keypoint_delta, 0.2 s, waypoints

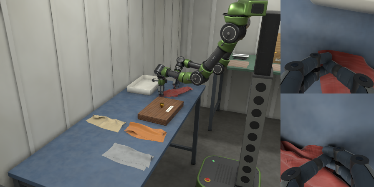R 297 815 2130, -9 98 -19, 51 20 83, 0, tips 0 -1 142, 12 1 145, -12 2 145. L 167 815 1987, -1 100 -1, 34 1 94, 0, tips 0 1 143, 12 -1 145, -12 -1 145. Base. Camera 1690, 0 38 93, 100 1 0

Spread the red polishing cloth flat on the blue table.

R494501512501500501501500501t500513492i500487494m500488493 L506502491500500500499500500t500485492i500513493m500512494 B500500500
